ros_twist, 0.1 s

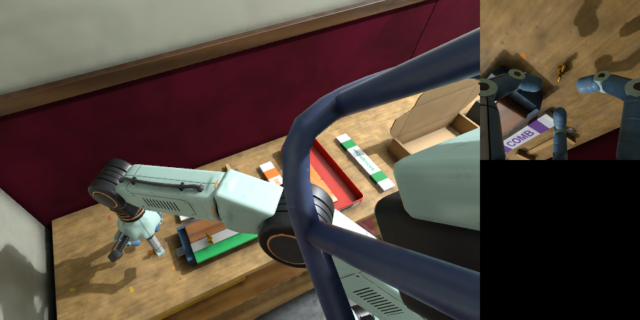R 389 510 64, -1 0 -100, 91 41 -1, 46, tips 0 -32 133, 26 15 132, -27 16 132. Base. Camera 2 374 783, 61 -18 -77, -31 -95 -3

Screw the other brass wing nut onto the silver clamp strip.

twist: {linear: {x: 0.003, y: 0.005, z: -0.114}, angular: {x: 0.00, y: -0.04, z: 0.55}}
gripper: {position: 0.046}
thumb: {thumb_x: 0.000, thumb_y: 0.000, thumb_z: 0.000}
index: {index_x: 0.000, index_y: 0.000, index_z: 0.000}
middle: {middle_x: 0.000, middle_y: 0.000, middle_z: 0.000}
cmd_vel: {linear: {x: 0.000, y: 0.000}, angular: {z: 0.00}}
